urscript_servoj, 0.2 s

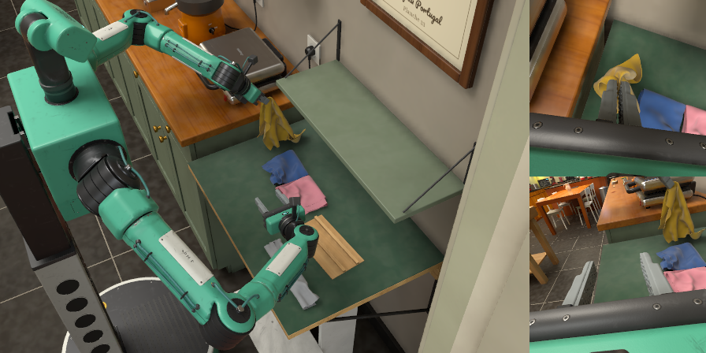R joints 33 60 -61 98 154 -54 -106, 491 -195 200, -1 99 -13, 100 1 -1, 56. L joints 72 42 -90 106 34 -73 81, 675 200 212, 63 9 -77, 14 -99 0, 4. Torso joints 764. Base. Camera 25 -1251 1504, 28 63 -72, 89 -45 -5
servoj([0.5803, 1.0546, -1.0631, 1.7167, 2.6951, -0.9510, -1.8496]) # right
rq_move(126) # right
servoj([1.2643, 0.7375, -1.5729, 1.8461, 0.6013, -1.2720, 1.4211]) # left
rq_move(246) # left
set_torso([0.764])
set_base([0.000, 0.000, 0.0000])

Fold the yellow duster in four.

servoj([1.3124, 0.7905, -1.5535, 1.9444, 0.6916, -1.3048, 1.3659]) # left
rq_move(255) # left
